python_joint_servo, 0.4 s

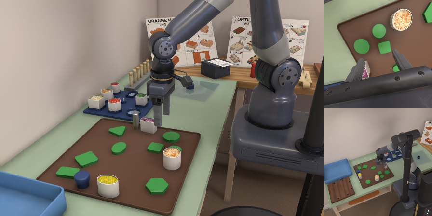R joints -33 27 102 0 52 33, 380 209 115, 0 0 -100, -1 100 0, 70. Torso joints 527. Base. Camera 112 972 537, 30 -85 -44, -94 -33 0
arm.servo_j([-0.579, 0.465, 1.775, -0.003, 0.900, 0.570])
arm.gripper.move(0.070)
torso.move(0.527)
base.move(0.000, 0.000, 0.000)

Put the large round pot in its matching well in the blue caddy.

arm.servo_j([-0.811, 0.505, 1.764, 0.006, 0.870, 0.796])
